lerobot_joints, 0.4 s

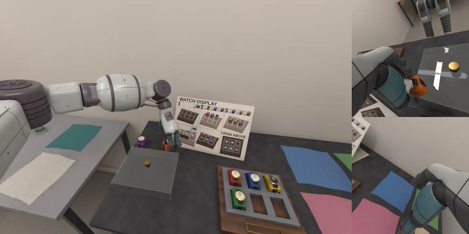R joints 13 146 -40 110 25 19 106, 538 -634 1178, 0 0 -100, 100 0 0, 119, tips 21 -13 152, 30 130 154, 6 130 155. L joints 109 39 -100 86 127 -82 -101, 670 130 990, 4 -3 -100, 78 62 1, 41, tips 21 -24 153, 30 -86 154, 6 -87 154. Torso joints 500. Base. Head 10 35. Camera 189 15 1485, 81 14 -57, 17 -98 0
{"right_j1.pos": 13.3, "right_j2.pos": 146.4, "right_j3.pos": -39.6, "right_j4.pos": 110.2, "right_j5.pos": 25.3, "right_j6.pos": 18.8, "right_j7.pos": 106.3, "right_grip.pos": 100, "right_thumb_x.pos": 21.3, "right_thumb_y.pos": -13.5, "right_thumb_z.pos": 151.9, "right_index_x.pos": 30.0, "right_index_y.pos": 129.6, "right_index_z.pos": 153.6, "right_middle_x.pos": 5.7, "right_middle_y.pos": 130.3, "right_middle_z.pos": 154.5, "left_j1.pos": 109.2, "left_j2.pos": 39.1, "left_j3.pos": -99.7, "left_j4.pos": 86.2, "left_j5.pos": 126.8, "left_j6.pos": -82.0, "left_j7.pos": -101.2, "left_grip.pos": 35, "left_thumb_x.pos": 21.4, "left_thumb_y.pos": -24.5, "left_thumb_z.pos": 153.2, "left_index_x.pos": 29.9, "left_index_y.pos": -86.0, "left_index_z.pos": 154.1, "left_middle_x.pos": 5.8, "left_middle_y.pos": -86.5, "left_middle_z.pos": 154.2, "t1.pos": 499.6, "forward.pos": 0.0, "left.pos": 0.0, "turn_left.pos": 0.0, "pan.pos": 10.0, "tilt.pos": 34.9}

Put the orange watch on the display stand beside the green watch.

{"right_j1.pos": 13.2, "right_j2.pos": 146.4, "right_j3.pos": -39.5, "right_j4.pos": 110.2, "right_j5.pos": 25.3, "right_j6.pos": 18.7, "right_j7.pos": 106.3, "right_grip.pos": 100, "right_thumb_x.pos": 21.3, "right_thumb_y.pos": -13.4, "right_thumb_z.pos": 152.0, "right_index_x.pos": 30.0, "right_index_y.pos": 129.5, "right_index_z.pos": 153.6, "right_middle_x.pos": 5.7, "right_middle_y.pos": 130.2, "right_middle_z.pos": 154.5, "left_j1.pos": 110.3, "left_j2.pos": 42.4, "left_j3.pos": -100.7, "left_j4.pos": 99.8, "left_j5.pos": 124.8, "left_j6.pos": -66.2, "left_j7.pos": -80.1, "left_grip.pos": 22, "left_thumb_x.pos": 22.0, "left_thumb_y.pos": -36.3, "left_thumb_z.pos": 151.4, "left_index_x.pos": 29.8, "left_index_y.pos": -78.6, "left_index_z.pos": 152.4, "left_middle_x.pos": 5.9, "left_middle_y.pos": -82.3, "left_middle_z.pos": 153.1, "t1.pos": 500.3, "forward.pos": 0.0, "left.pos": 0.1, "turn_left.pos": 0.0, "pan.pos": 10.0, "tilt.pos": 34.9}
